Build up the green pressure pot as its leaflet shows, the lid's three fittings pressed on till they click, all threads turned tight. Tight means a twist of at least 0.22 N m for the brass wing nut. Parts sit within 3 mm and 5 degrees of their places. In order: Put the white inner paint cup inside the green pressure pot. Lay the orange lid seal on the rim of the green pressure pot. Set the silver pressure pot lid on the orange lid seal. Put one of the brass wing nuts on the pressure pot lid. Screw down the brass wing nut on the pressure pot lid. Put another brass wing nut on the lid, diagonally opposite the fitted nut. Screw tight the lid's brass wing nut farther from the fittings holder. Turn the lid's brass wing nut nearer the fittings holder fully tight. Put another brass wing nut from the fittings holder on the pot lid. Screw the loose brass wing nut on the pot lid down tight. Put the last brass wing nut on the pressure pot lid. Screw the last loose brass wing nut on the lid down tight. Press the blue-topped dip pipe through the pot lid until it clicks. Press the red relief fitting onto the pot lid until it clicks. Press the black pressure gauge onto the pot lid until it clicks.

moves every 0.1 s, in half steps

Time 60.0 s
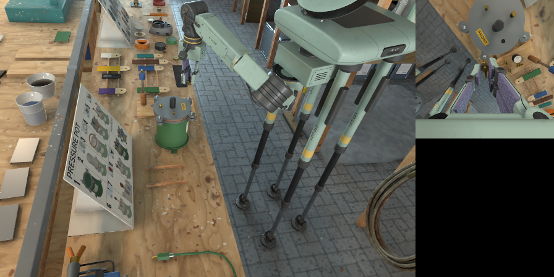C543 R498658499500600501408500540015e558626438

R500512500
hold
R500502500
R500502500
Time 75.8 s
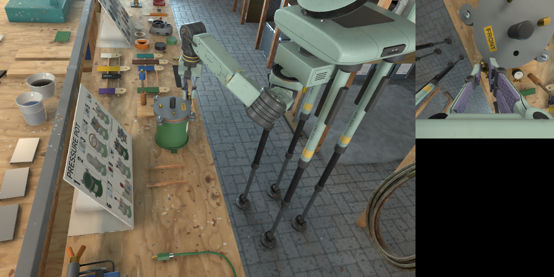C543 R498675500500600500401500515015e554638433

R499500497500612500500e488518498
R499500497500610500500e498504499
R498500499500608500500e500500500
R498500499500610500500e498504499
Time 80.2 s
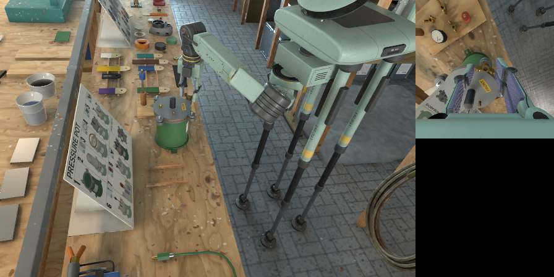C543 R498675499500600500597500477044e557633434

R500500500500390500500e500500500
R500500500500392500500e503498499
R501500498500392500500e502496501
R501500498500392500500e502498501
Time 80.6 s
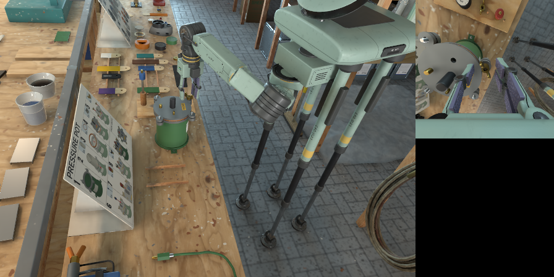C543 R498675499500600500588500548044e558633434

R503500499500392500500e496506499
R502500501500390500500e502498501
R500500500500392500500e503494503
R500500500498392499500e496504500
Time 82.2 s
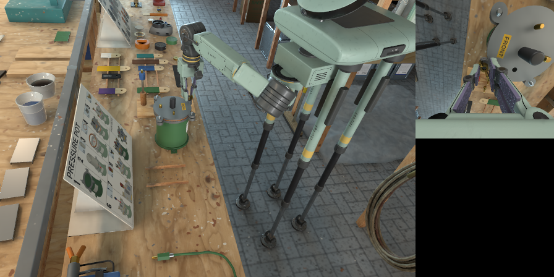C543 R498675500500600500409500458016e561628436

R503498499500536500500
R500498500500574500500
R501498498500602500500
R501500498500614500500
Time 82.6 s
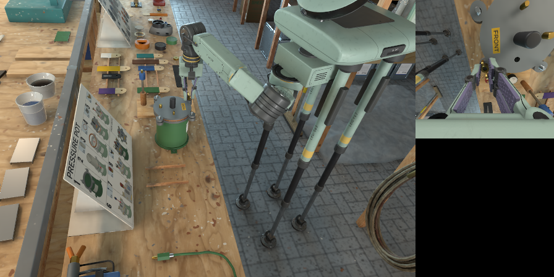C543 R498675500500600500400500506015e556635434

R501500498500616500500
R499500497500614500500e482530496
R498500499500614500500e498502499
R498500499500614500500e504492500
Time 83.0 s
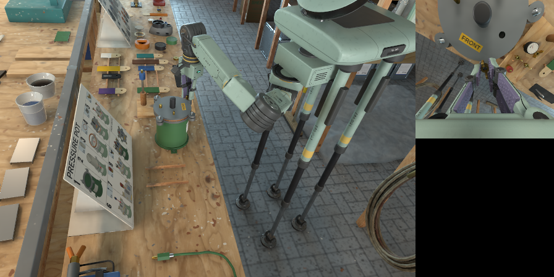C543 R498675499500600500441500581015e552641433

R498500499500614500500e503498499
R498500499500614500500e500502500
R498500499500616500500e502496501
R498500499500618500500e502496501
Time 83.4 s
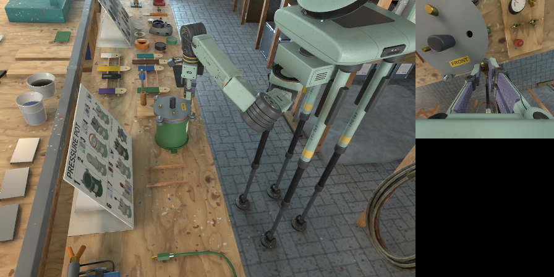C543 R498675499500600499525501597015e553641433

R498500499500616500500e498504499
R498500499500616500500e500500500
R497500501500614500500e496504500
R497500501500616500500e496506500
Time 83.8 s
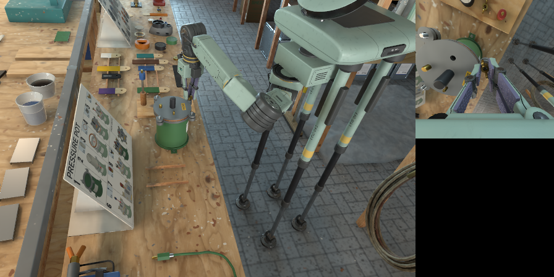C543 R498675499500600499590501543015e552642433

R497500501500616500500e502498501
R499500502500616500500e502496501
R499500502500614500500e498502499
R499500502500614500500e500498500
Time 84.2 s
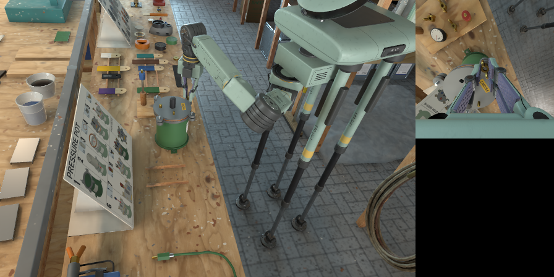C543 R498675499499600500591500459015e552642433

R499500502500616500500e501494503
R499500502500618500500e500500500
R500500500500608500500e502498501
R500500500500568500500
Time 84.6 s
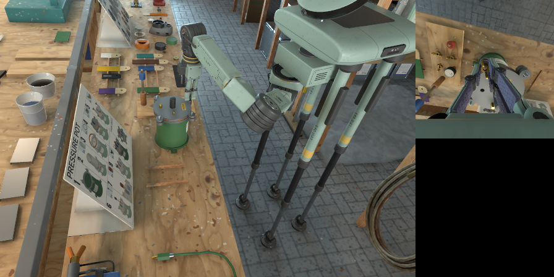C543 R498675500499600500528500404015e553641432

hold
Re502494501
hold
hold
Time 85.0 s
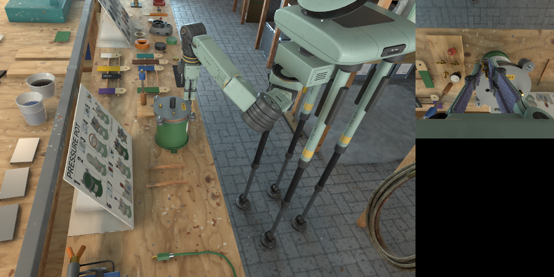C543 R498675500500600500518500402015e553641432

R500500500500500500515
hold
hold
hold
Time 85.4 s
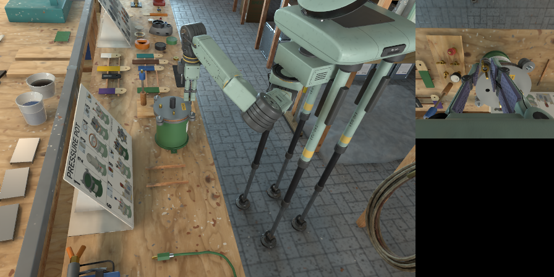C543 R498675500500600500518500402029e553641433

hold
hold
R500494500
R500474500500498500500
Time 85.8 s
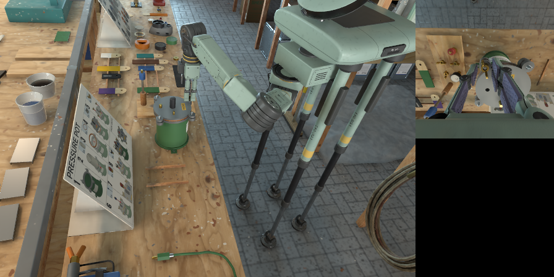C543 R498674499500600500518500402030e553641433

R498452506500490500500
R487452529500462500503
R475470555500436500500
R465508575500430500500e453468551
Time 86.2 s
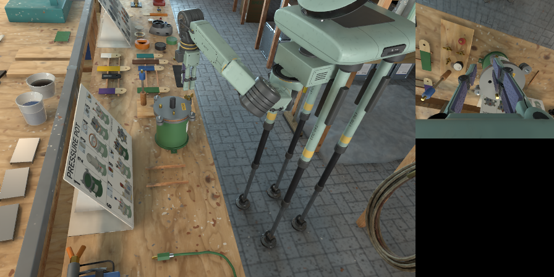C543 R494666508499600500550500413033e550631439

R461540586500436500500e432500549
R457556591500438500500e420520553
R456558593500440500500e425518557
R460558590502440501500e427528556
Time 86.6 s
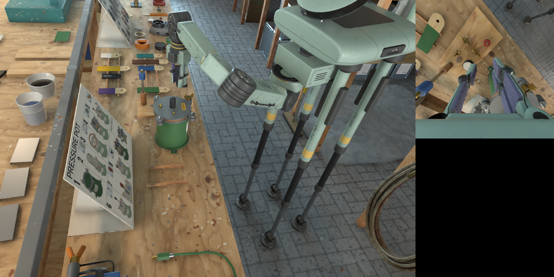C543 R485678527501600499584499445033e534633451

R464560585501440503500e436526555
R470568568501446503500e453522546
R476574551501450503500e458540531
R485574535501456503500e466548517
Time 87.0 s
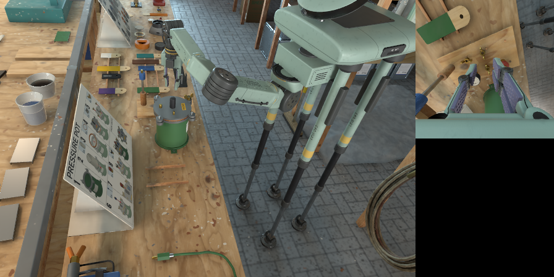C543 R479693541500600499599500483033e522639461

R490572520502462501500
R496554509502474501500
R499532504501486503500
R500516500500494500500
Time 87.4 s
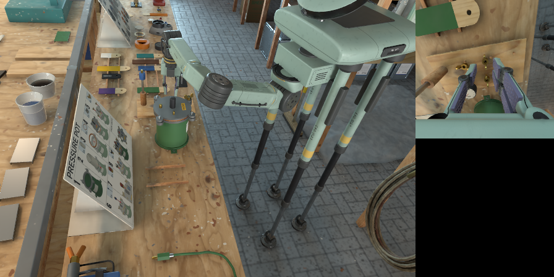C543 R478702543500600500600500499033e519645462

R500508500500498500500
R500504500
hold
hold
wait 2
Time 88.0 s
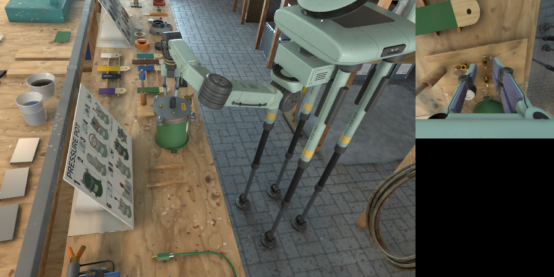C543 R478704543500600500600500500033e519645462

R500520500500502500500
R502538501500504500500
R502542501
R500534500
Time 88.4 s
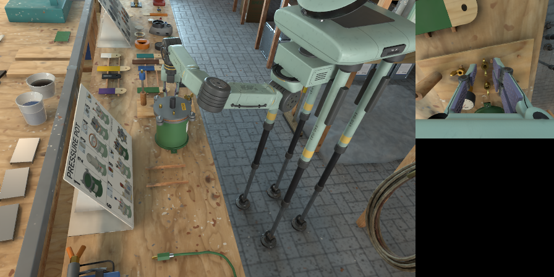C543 R478711543500600500600500499033e518648462

R501520498
hold
R500500500
R500500500500500500467
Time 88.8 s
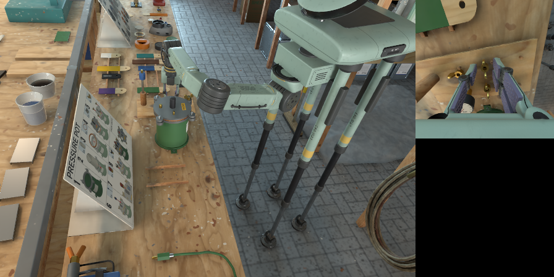C543 R478712543500600500600500499033e518649462

hold
hold
hold
hold
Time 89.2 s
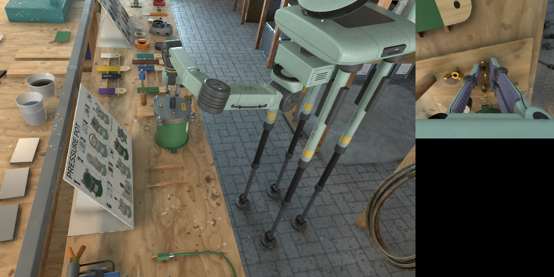C543 R480712543501600500600499498016e518650462

R487498499501498503500
R496502500
hold
hold
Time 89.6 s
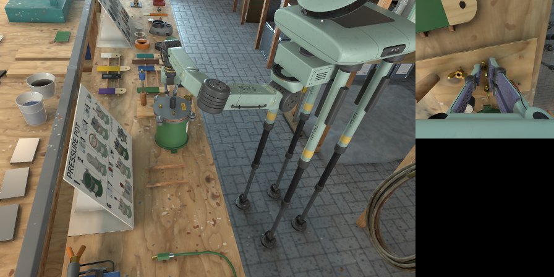C543 R478712543500600500600500499015e518650462

hold
R500482500500494500500
R500458500500484500500
R500430500500458500500
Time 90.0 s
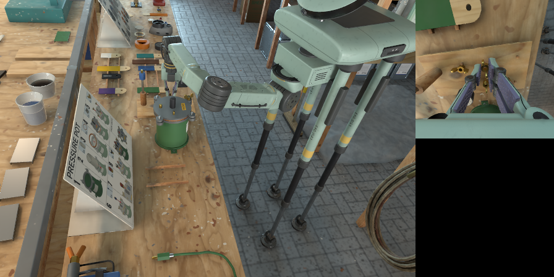C543 R478706543500600500600500508014e519647462

R500408500500430500500e512458509
R500396500500418500500e511460511
R499398497500416500500e512458513
R498406489498416499500e510470508
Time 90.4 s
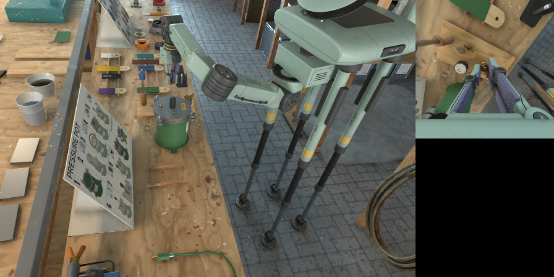C543 R478684542499600500576500565014e522638464

R498418476498418499500e517468500
R497434456501418498500e531460486
R496446438501416498500e530482473
R494460421500416500500e535494460
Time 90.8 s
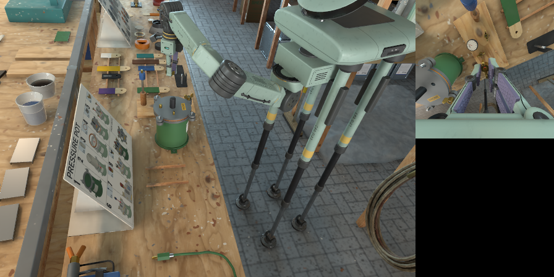C543 R477670531500600501523499597014e527632460

R492474407498418499500e545484455
R493476401498416499500e549484455
R493478399498416499500e540502455
R493480399498418499500e543500461
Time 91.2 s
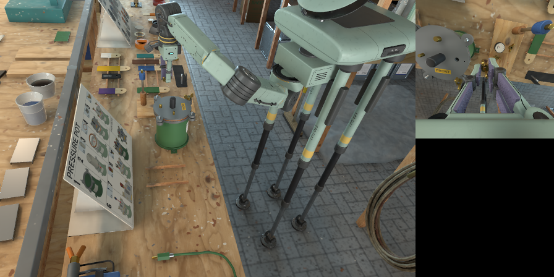C543 R476665510500600500460500592014e537630450

R493480399500416500500
R493478399500416500500
R493476399498418499500e539490476
R492478397498416499500e529504475
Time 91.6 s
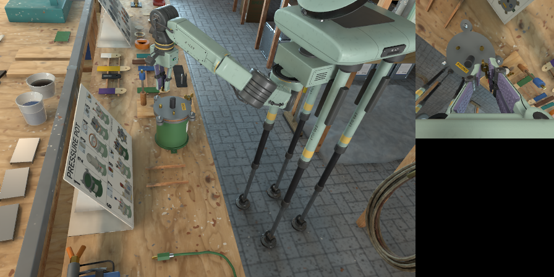C543 R474660487500600500413500550014e547627444

R491482398498416499500e530498482
R494488404498422499500
R494492414498428499500
R496502447500456500500
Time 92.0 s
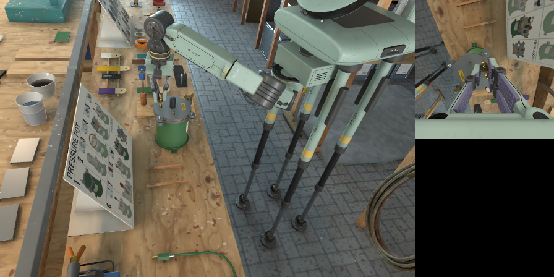C543 R473657467500600500400500496014e554626441

R498512482499484502500
R500512500
hold
R500502500
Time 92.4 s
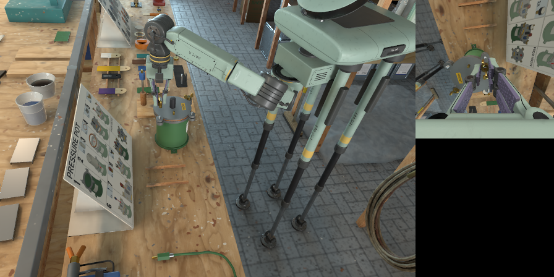C543 R473659467500600500400500493014e555626440

hold
hold
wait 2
R501516503
R501534503501500503500
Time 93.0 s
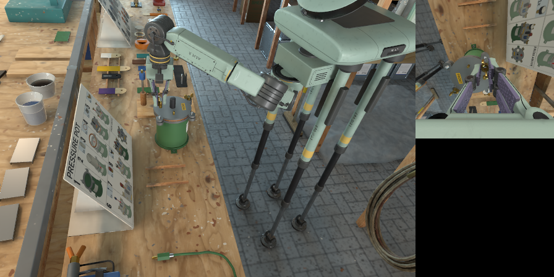C543 R473661467500600500400500493014e555627439

R499544502500500504500
R499546502500500506500
R501538503
R502530501
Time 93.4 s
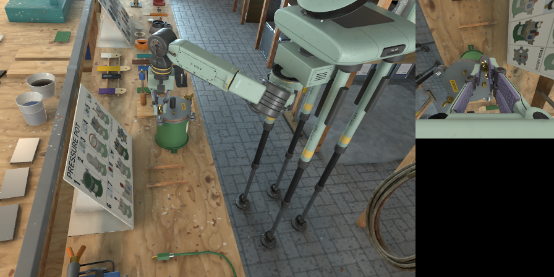C543 R473670467496600500400496493014e558630436

R500520500
R500516500
R500512500
R499508502
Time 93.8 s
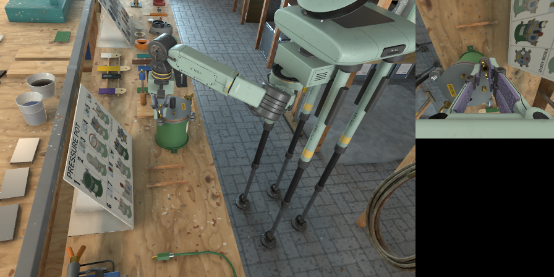C543 R473674467496600500400496493015e558632435

hold
hold
R501506503500520500500
R501506503500544500506
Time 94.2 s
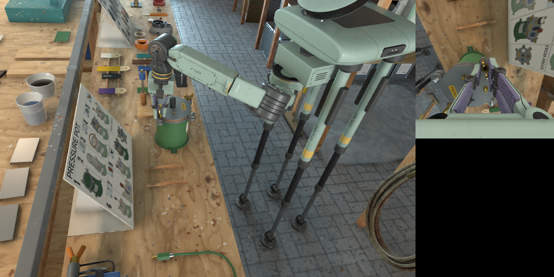C543 R473674467496600500400496504015e558632434

R502506501500572500500
R502506501500596500500
R502506501501606498500e481542488
R502506501501610498500
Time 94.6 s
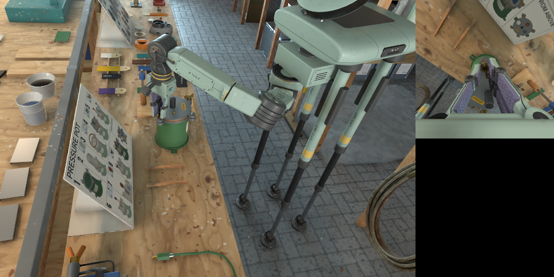C543 R473674467497600502427496568015e555639432

R500506500499612497500
R500504500499610497500e487514501
R500504500499610497500e492498505
R500504500496610499500
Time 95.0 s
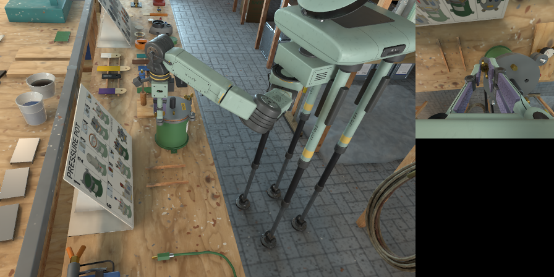C543 R473674467499600503491497600015e552642432

R499502502496608500500e496494505
R499502502498608499500
R499502502497610501500e499496502
R499502502499610502500e504492501
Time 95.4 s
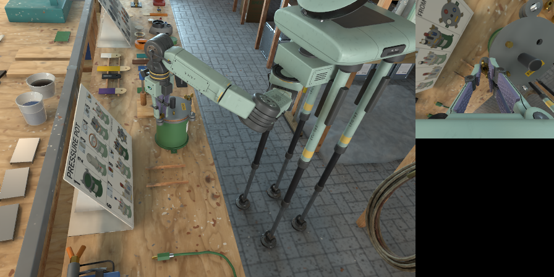C543 R473674467500600500575500567015e552642433

R499500502500608500500
R499500502500610500500e500500500
R499500502500610500500
R499500502500610500500e496506499
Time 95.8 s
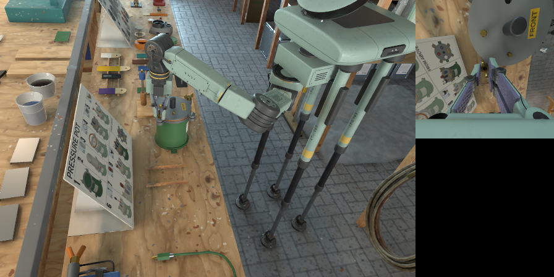C543 R473674467500600500599500489015e552642433

R499500502502610501500e502494501
R501500503502608501500
R501500503500606500500e498502499
R501500503500608500500e499496502
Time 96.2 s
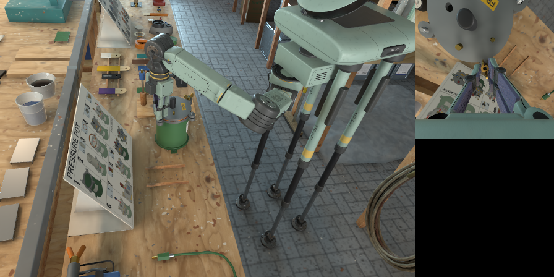C543 R473674467499600500561501421015e552642433

R501502503500610500500
R501502503500610500500e492514499
R501500503501608498500e500500500
R501502503501602498500
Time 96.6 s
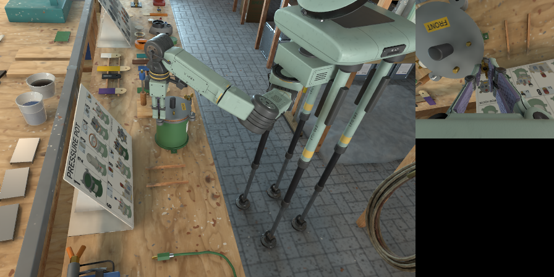C543 R473674467500600500483500401015e551643433

R502500501500566500500
hold
hold
hold
R501502503500498500529
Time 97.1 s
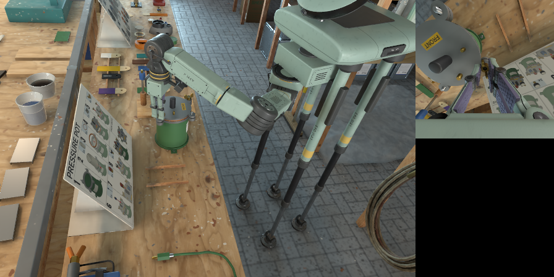C543 R473674467500600500465500406015e550644432

R501502503500494500500e504496500
R502502501501482498500e504490501
R501500498501464498500
R498500499500432500500
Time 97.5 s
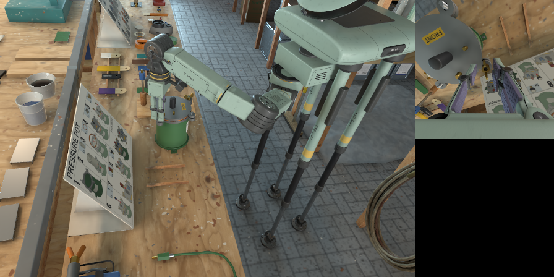C543 R473674467500600500479501402037e551643433

R498500499500406500500
R500500500500392500500
R500500500500390500500
R500500500500392500500
